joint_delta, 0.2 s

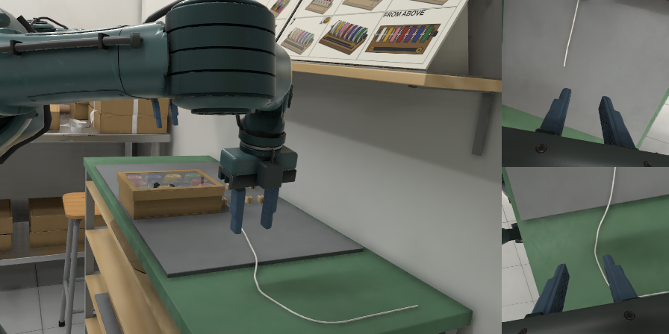R joints 104 50 -107 109 -81 74 -36, 445 -190 118, 4 13 -99, 100 5 4, 44. L joints 114 67 -114 76 -80 81 -81, 511 486 173, 16 -3 -99, -99 -4 -16, 37. Torso joints 388. Base. Camera 106 -809 369, 46 86 -22, 89 -45 9

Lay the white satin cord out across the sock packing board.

R474445496450494452590500 L493465505539517491546502 B500500500
